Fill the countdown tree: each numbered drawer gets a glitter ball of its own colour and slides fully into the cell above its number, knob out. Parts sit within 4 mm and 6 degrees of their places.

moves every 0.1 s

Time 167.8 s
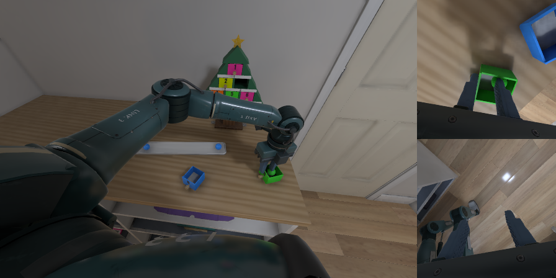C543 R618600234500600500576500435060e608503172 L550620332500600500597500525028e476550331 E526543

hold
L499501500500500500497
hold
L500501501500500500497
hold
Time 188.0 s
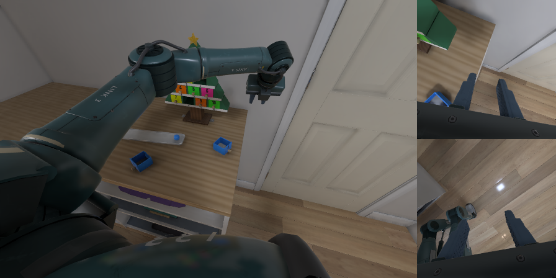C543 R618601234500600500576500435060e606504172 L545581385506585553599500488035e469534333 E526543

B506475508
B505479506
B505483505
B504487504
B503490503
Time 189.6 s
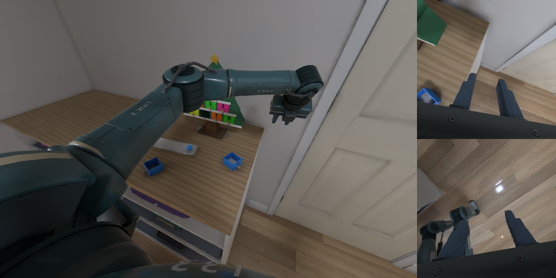C537 R617603213500600500564500423060e597506154 L571583374515585551596500471035e488536335 E536537

hold
hold
hold
hold
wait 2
L499500500
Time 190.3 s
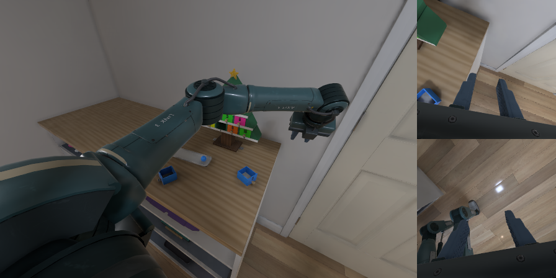C534 R615604204500600500558500419060e591507147 L582584368519585550593500464035e496537336 E540534

L492503502498498500500
L482506505496496501500
L466511510492492503500
L452515514488489504500
L443519516486487503500
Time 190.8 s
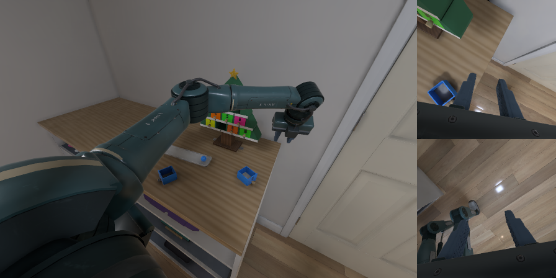C534 R615604204500600500558500419060e591507147 L565589373509591539597500477035e487538340 E540534

L439520517485486503500
L439520516485486503500
L440519516484486502500
L439519516484486501500
L440519516485486500500
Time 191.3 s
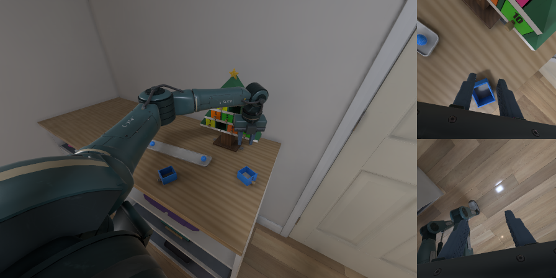C534 R615604204500600500558500419060e591507147 L532600381500599513600500503035e465544346 E540534

L440519516485486499500
L441518516485486499500
L441519516484486498500
L444520515485487497500
L451523513487488497500
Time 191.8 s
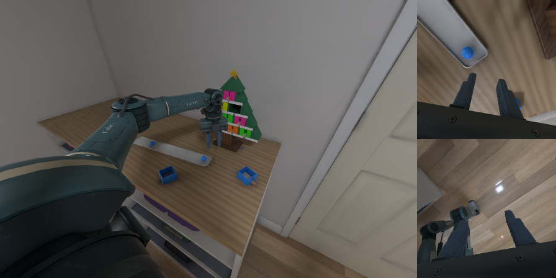C534 R615604204500600500558500419060e591507147 L501610389504599486596500528035e446550345 E540534

L461526509490490497500
L475522505493493498500
L487514501497497499500
L495507500499499500500
hold
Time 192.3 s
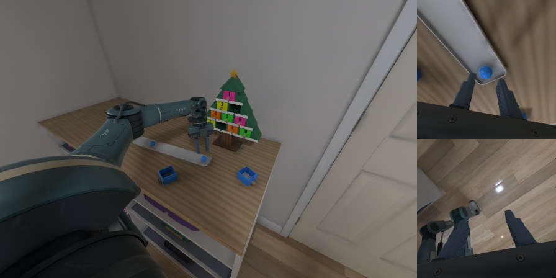C534 R615604204500600500558500419060e591507147 L491619391509597477593500536035e441555344 E540534

hold
hold
L501507498
L501515496
L501522495
L501523495
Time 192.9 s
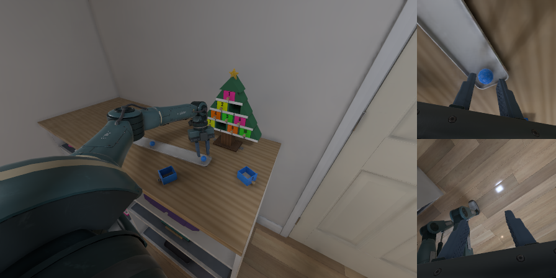C534 R615604204500600500558500419060e591507147 L492624390509597477593500536035e441557344 E540534

L501518495
L501511497
hold
hold
L500500500500500500497
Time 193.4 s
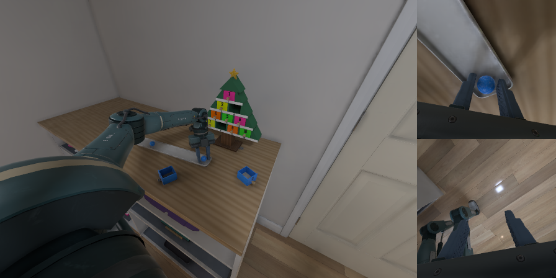C534 R615604204500600500558500419060e591507147 L492630388508597477593500536035e441559344 E540534

hold
L500500500500500500497
hold
L500500500500500499497
hold
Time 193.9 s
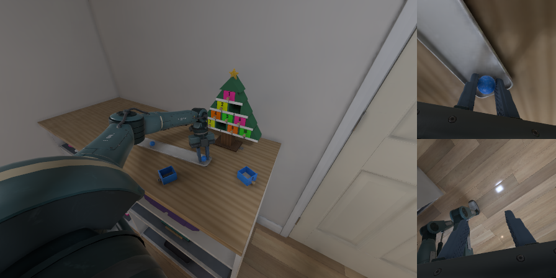C534 R615604204500600500558500419060e591507147 L492630388509597477593500536027e441559344 E540534

L500500500500500500497
hold
L500500500500500500497
hold
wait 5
L499493501
